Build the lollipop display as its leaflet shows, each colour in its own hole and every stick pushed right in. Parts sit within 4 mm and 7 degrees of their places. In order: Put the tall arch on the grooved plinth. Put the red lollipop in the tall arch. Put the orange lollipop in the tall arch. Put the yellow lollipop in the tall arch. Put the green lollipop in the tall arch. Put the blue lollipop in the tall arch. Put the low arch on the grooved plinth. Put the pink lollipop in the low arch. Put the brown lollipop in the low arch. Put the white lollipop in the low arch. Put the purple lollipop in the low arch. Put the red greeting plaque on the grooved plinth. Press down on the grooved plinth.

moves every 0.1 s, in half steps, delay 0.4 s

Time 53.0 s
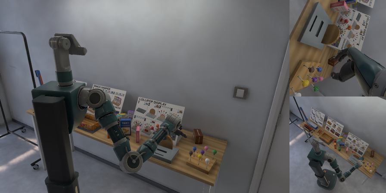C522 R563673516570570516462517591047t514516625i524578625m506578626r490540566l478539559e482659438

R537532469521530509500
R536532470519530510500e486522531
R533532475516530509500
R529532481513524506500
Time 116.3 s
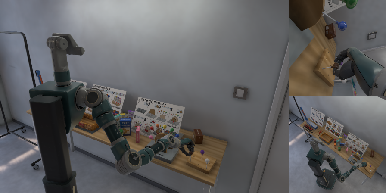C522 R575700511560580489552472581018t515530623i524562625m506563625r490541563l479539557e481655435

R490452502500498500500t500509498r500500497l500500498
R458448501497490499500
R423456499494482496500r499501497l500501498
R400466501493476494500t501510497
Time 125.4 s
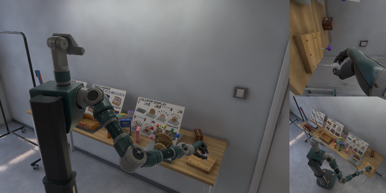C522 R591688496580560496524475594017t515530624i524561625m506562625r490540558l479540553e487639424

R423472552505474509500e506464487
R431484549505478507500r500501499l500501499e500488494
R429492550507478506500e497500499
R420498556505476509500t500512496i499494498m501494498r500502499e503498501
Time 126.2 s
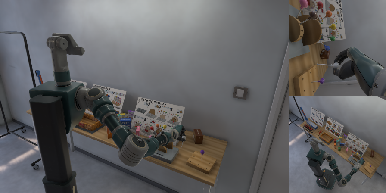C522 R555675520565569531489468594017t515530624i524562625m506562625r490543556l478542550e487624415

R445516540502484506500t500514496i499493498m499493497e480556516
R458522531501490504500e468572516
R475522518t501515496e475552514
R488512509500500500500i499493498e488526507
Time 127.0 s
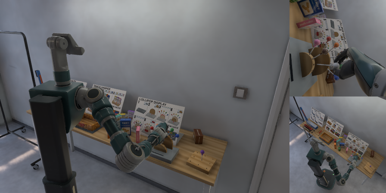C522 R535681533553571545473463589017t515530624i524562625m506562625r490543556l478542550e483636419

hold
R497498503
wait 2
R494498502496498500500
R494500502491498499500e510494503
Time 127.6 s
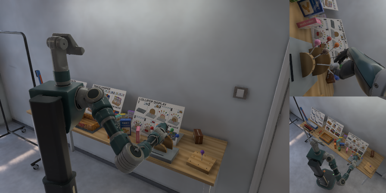C522 R536680533553571545473463589017t515530624i524561625m506562625r490543556l478542550e483636419

R496504501
R496506501496500501500e493514505
R494510502498500501500e489520506
R493512505e488524509
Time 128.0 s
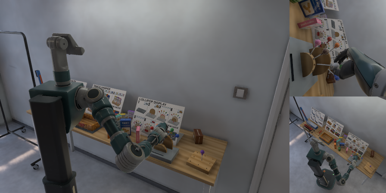C522 R535681533553573543472467590017t515530624i524561625m506562625r490543556l478542550e484635419

R493518505e488524509
R493520505e488524509
R495520504501500504500e488522509
R498518501502500506500e488520509
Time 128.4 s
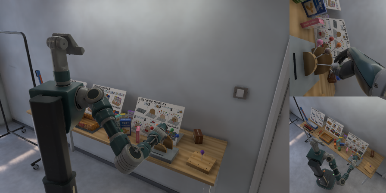C522 R535683533553573542473467591017t515530624i524561625m506562625r490543556l478542550e482639420

R498512501504500505500e488520509
R498510501503500503500e486520509
R499504503501500502500e492514507
hold
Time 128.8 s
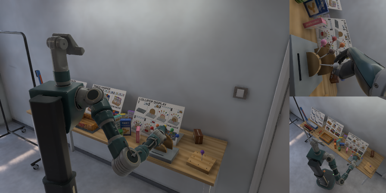C522 R534688534551574544473466590017t515530624i524561625m506562625r490543556l478542550e479644422

hold
R496502501
Rt500511497i499495498m500494498
R497502499t500504499i500498499m500498499
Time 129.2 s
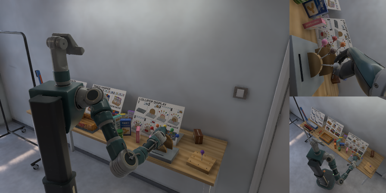C522 R535688534550574544474464590016t514530624i524561625m505563625r490543556l478542550e477647423

R499502498t500499500i500501500m500501500
R499500498t500499500i500501500m500501500
Rt500498500i500502500m500502500
Rt500498500i500503500m500502500
Rt501494500i500507500m500506500r500499501l500499501
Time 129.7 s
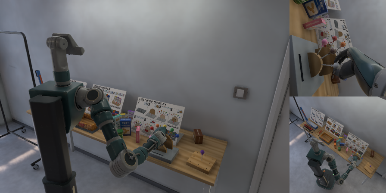C522 R535688533550574544474464590019t514529624i524562625m505564625r490543556l478542550e477647422

Rt501493500i500509500m500508500r500499502l501497503
Rm501506500r500498506l500499504
Ri499504500r500499504l501498504
R495488498t500496500i499504500m501504500r500499507l501499505
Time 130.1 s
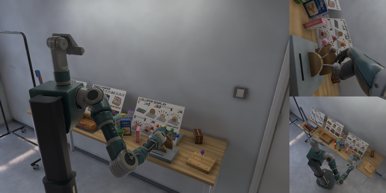C522 R535688533550574544474464590028t514525624i524567625m505568625r490543556l478541551e477646422

R489470489t500494500i500506500m500506500r500499505
R505462479499502498500i500505500r500499503l500501503
R540470470497504493500r500500502l500500502
R571482467494504489500r500500501
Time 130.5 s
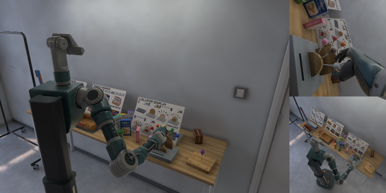C522 R534687533550574544474464590040t515519624i524574625m506574625r490541563l479539557e477646422

R588494467493506486500
R592498467493506486500
R592500467493506486500e526504522
R591504468493506486500
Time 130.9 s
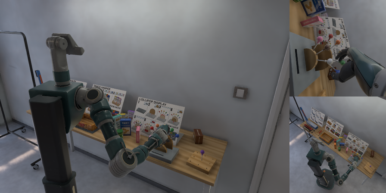C522 R545681526555573541474468591048t515515624i524578625m506579625r490540566l479539559e477643420

R591510468492508484500
R587520470492508484500
R583530471492506484500
R573536477493506488500e526520546
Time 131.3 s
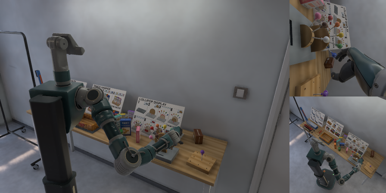C522 R563681519563569535475475593048t515515624i524578625m506579625r490540566l479539559e482644424

R556534485495504491500e524516542
R540530492495502493500
R527528498
R516520503
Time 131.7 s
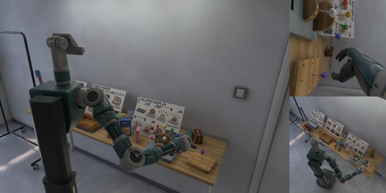C522 R582687513572563529477482596048t515515624i524578625m506579625r490540566l479539559e486649433

R507508502500502500500
hold
hold
hold
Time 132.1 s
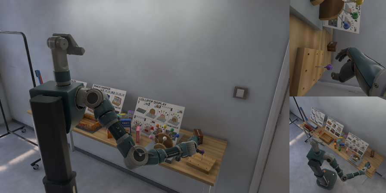C522 R590693512574562527477485596048t515515624i524578625m506579625r490540566l479539559e489652440

hold
hold
R497500499
hold
hold
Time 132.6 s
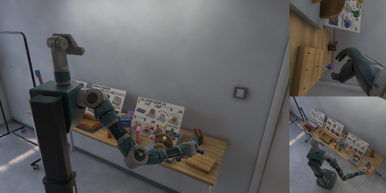C522 R590694512574562527478485596048t515515624i524578625m506579625r490540566l479539559e489652440

hold
R508512504t500506500i500495500m500495500
R516526509t500511500i500489500m500489500
R519530510t500512500i500489500m500488500
R515524507t500510500i500489500m500488500
R505512502500498500500t500508500i500496500m500495500
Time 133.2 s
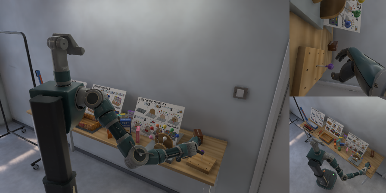C522 R590694511574562527478485596048t515515624i524578625m506578625r490540566l479539559e490653442

R500502500t500502500i500496500m500495500
Ri500499500m500498499
R497500499t501506498i499496499m500495498r500500498l500501498
Rt502514496i499494498m500493497r500500497l501500497
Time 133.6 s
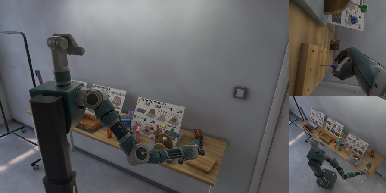C522 R594700513574562528477484596021t514528624i524564625m506564626r490540566l479539559e492655448

Rt502515495i499494498l501501497
Rt502516496i499492498m500491497r500500497l501501497
Rt501509498i499495499m500493498r500500497
R498494501l500500498
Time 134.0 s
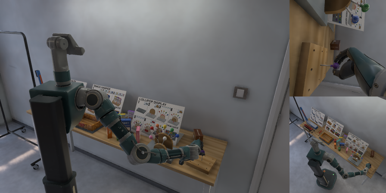C522 R594700513574562528477484596019t515529624i523563625m506563625r490540565l478539558e492655449

R498476501t501512497r500500497l500500498
R493454503501500502500t501510497l500500498
R475448507507500508500r500501497l500501498
R454458509513498518500l500501498e492486467
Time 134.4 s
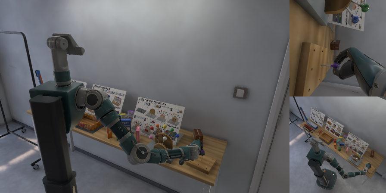C522 R594700513574562528477484596018t515529624i523562625m507563625r490540561l479540555e492655448

R440472512518496525500t501511497r500501498e487492471
R435480514521494528500l500501499e481502477
R432484513524494529500t501513496i500495498m499493497r499501499e477508483
R432484513524494529500t501515496i499494498m499492497
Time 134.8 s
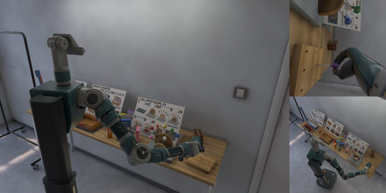C522 R589691514569566531478478595018t515529624i523562625m507563625r490541558l479541552e491651441

R432484513522496530500r500501499
R433486515522496530500t500516495i499493498m500491496r500501499
R432486513522494530500t500513496i500494498m500492497
R434488512522494530500t500511497i500495499m500493497
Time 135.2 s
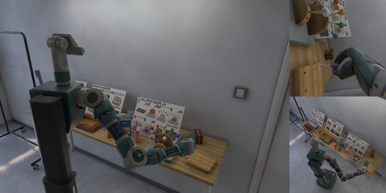C522 R576688517554572543481461590017t515529624i524562625m506562625r490542557l478542551e485652436

R439494514521494528500i499496499e475514497
R444502517517496523500
R455512517510498515500
R467516515
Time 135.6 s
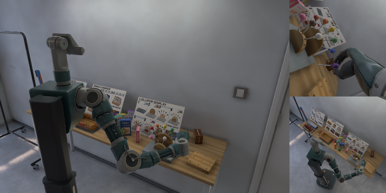C522 R561685520536574556489443582017t515530624i524561625m506562625r490543556l478542551e478655433

R482512509
hold
hold
hold
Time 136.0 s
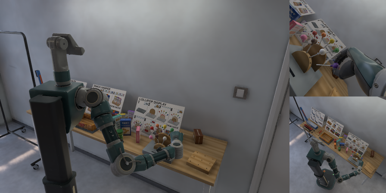C522 R550687523524572565496434575017t515530624i524562625m506562625r490543556l478542551e473658433

R495502504497498499500
R492504507493496498500
R492506507494496500500
R490510508
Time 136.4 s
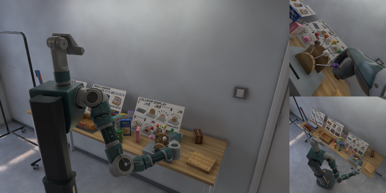C522 R549688524524573565496434575017t515530624i524562625m506562625r490543556l478542551e472659433

R486514509
R484516508t499511497
R488516507503500501500
R491514505504500505500
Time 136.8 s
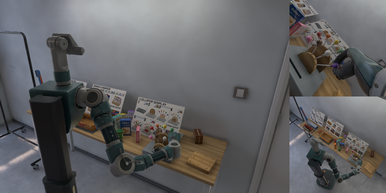C522 R547690525522575563494437577017t515530624i524562625m506562625r490543556l478542551e473658433

R493512505505500507500
R494510502
R496504501501500502500
Rt500512497
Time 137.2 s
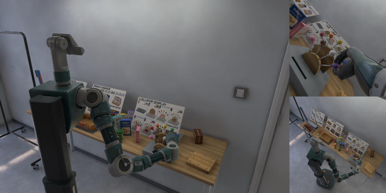C522 R545693527521574564495435576017t515529624i524562625m506562625r490543556l478542551e471660435

Rt500514496i500495499m500492497
Rt501515496i499494499m500491497
Rt501512497i499495499m500493498
R498502501t500504499i499499499m500497499
R499502498t500499500i500501500m500500499
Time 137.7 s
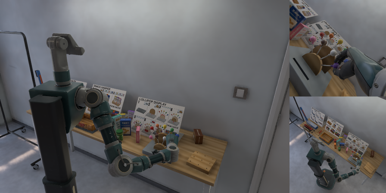C522 R545694527520573565497434575017t514530624i524561625m506563625r490543556l478542551e471661436

Rt500498500i500502500m500501500
R498500501t500498500i500502500m500502500
Rt500497500i500503500m500502500
Rt500495500i500506500m500507500r500499501l500499501
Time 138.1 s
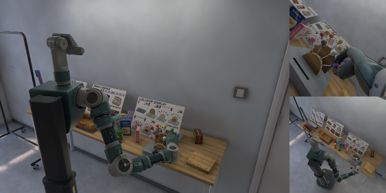C522 R545694527519573565497434575019t514529624i523562625m506563625r490543556l478542551e471661436

Rt500493500i500508500m500509500r500497503
Rt501495500i500507500m500507500r500498506l501498505
Rm500503500l500499503
R499494498t501505500i500496500m500495500r500500507l501499507
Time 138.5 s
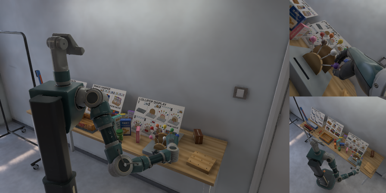C522 R545694527519574565497434575028t514524624i524567625m506569626r490542556l478541551e471661436

R501478487i500495500e507484485
R497458480499498498500m500494500
R481436494497490497500t500503500i500499500m500498499l500500501
R465422520493482494500t500508498i500497499m500496498r500500498l500500498
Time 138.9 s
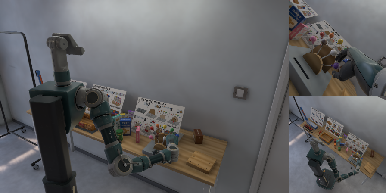C522 R545694527519574565497434575035t515522624i524572625m506573626r490540563l478540556e471661435

R453418539492476490500t500501500i500499500m500498500r500501500l500499500e539454473
R445422548490474491500t500505499i500497499m500496499r500500499l500500499
R438430556490474491500t500496501i500502501m500502501r500500501l500500501
R431440560490474491500i500501501m500502501
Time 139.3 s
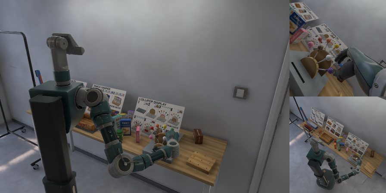C522 R541682526517575564490437577024t515528624i524567625m506567625r490540566l479539559e474654429

R424462565490474491500r500500501e552466513
R420482571493474492500e553470523
R418492571493474492500
R418496571492474490500
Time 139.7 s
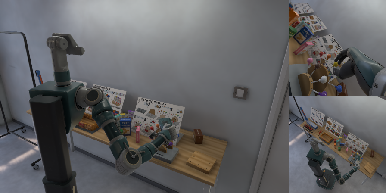C522 R526666539509579560468445577024t515528624i524567626m506567625r490540566l478539559e484644426

R418498571490474491500e565468553
R418496571491476493500e569460559
R420494566496484495500e563456560
R426494558499490496500e553456557
